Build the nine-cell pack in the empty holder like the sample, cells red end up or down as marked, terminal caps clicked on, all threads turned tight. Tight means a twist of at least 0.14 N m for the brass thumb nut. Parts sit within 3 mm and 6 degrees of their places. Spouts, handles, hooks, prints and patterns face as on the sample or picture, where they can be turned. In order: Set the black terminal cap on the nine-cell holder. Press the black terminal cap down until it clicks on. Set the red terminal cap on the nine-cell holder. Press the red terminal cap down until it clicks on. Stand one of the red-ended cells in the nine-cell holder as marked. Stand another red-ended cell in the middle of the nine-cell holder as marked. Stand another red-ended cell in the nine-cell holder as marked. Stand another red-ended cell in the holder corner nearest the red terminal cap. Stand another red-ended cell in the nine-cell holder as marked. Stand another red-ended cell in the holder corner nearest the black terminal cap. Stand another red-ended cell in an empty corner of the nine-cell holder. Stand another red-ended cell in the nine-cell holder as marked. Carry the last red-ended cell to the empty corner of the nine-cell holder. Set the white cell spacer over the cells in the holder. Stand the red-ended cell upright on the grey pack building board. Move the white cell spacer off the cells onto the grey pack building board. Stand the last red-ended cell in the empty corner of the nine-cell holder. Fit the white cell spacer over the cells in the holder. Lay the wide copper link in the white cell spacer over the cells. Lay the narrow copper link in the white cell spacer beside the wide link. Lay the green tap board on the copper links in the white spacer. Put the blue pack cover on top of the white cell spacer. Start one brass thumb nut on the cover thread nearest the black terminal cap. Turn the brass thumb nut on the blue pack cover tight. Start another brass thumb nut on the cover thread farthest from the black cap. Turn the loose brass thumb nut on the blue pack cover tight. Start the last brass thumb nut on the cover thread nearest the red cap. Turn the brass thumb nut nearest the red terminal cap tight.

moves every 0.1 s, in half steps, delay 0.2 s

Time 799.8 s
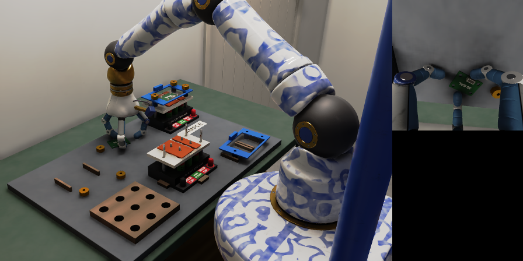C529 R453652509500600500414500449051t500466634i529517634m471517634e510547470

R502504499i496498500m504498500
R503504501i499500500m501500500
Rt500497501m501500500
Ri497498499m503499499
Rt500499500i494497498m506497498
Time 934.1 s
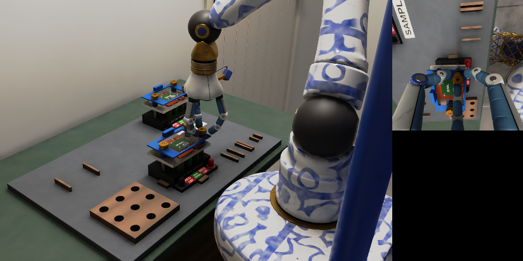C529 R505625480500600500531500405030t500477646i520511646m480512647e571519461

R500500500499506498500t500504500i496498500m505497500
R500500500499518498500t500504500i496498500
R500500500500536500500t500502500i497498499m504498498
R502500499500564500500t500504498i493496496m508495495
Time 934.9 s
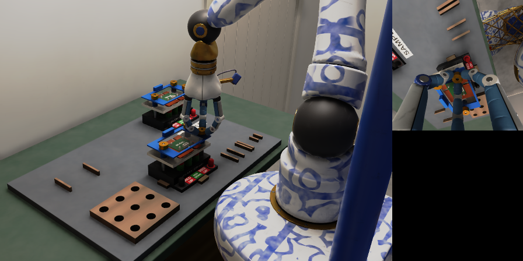C529 R505625480500600500484500401018t500483646i515508646m485509646e567515456

R500498500500602500500
R500498500500600500500e479490478
R500498500500602500500m509493495
R501498502500602500500
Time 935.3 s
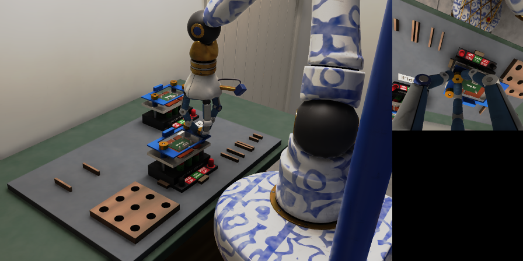C529 R505625480500600500419500441017t500483645i515508646m486509646e559510449

R500498500502602499500
R500498500502602499500
R500500500500602500500
R502498499500602500500
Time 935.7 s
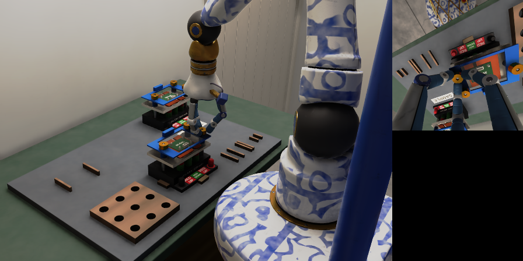C529 R505625480500600500403500524017t500483645i515508646m486508646e553508443

R502498499500600500500
R500500500500600500500e493498493
R500498500500602500500
R500498500502602499500
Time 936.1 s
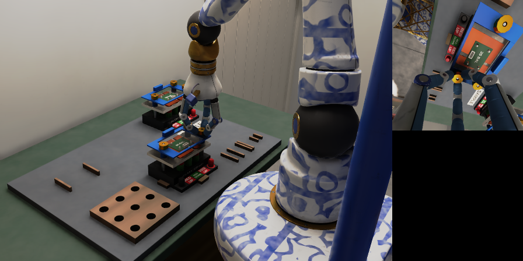C529 R505625480500600500447500585017t500483645i515508646m485508646e550508441

R500498500502602499500
R502498499500602500500
R500498500500602500500
R500498500500602500500
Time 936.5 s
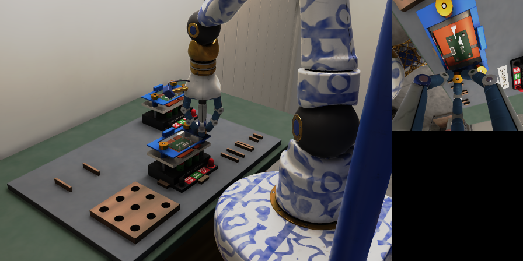C529 R505625481500600500521500598017t500483645i515507646m486508646e548507439

R500498500500602500500
R500498500502602499500
R500498500502602499500e498498497
R500500500500602500500
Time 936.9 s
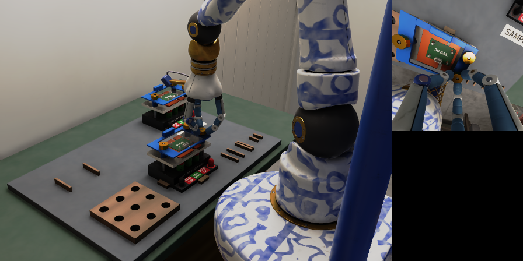C529 R505625481500600500584500555017t500483645i514507646m485508646e546507437

R500500500500604500500
R500498500502602499500
R500498500502594499500
R500498500500560500500
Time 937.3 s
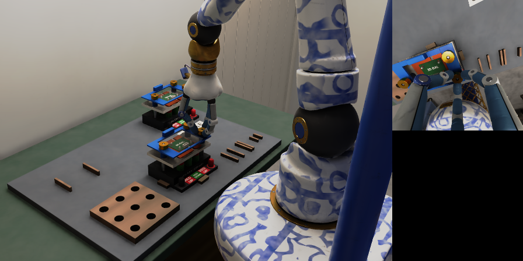C529 R506625481500600500599500490017t500483645i514507646m485508646e545507437

hold
Rt500505498i493498497m507495497
Rt500504498i494499497m505496497
hold
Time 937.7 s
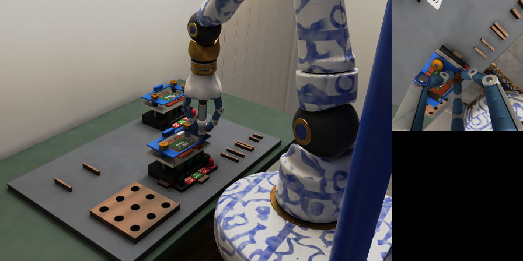C529 R506625480500600500585500447017t500483645i514507646m485508646e544507436

Ri495498497
R500500500500498500500t500502499i497499499m503498499
R500500500500494500500t500500501i500499500m501500500
R500498500500484500500t500499500i501500500m499500500
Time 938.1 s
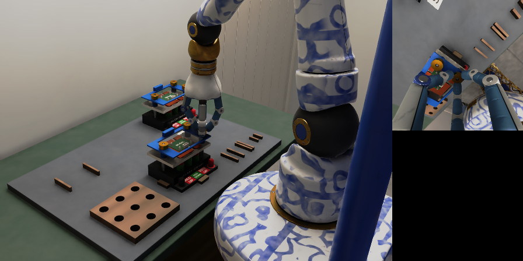C529 R506625481500600500585500447018t500483645i514508646m485508646e544507436

R500498500500468500500t500498500i501501500m499501500
R500500500500444500500t500498500i502501500m498501500
R500500500500414500500t500497500i502501500m498502500
R500500500500396500500i502501500
